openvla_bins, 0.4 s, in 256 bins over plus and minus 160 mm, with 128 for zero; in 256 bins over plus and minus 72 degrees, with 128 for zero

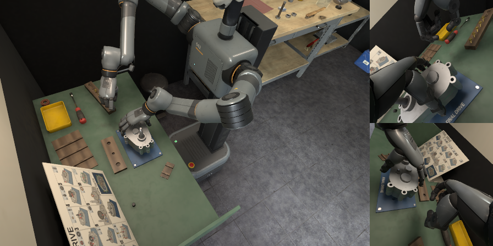R -332 -86 1030, -11 57 82, -15 80 -58, 14, tips 17 25 108, 26 67 109, 6 44 75, -13 40 67. L -225 15 1027, -12 58 80, 96 -15 25, 96, tips 17 14 122, 30 -115 118, 6 -111 122, -18 -110 119. Base. Camera 1807, 10 -57 -82

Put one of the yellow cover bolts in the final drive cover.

128 128 128 128 128 128 36 128 128 128 128 128 128 128 128 128 128 128 128 128 127 126 128 128 128 255 128 128 127 128 130 130 128 128 128 128 127 128 128 128 128
